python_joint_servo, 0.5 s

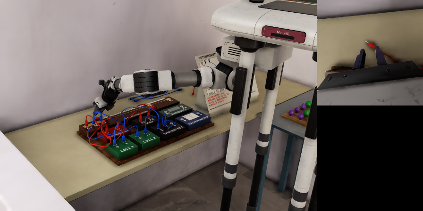R joints -65 95 112 100 118 39 -50, 850 155 853, 60 -3 -80, -3 -100 1, 29. Torso joints 671. Base. Camera -393 1315 1676, 54 -72 -42, -79 -61 3
arm.servo_j([-1.142, 1.658, 1.956, 1.743, 2.057, 0.673, -0.877])
arm.gripper.move(0.029)
torso.move(0.671)
base.move(0.000, 0.000, 0.000)

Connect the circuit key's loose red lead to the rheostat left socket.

arm.servo_j([-1.120, 1.626, 1.937, 1.742, 2.154, 0.751, -1.032])
arm.gripper.move(0.027)
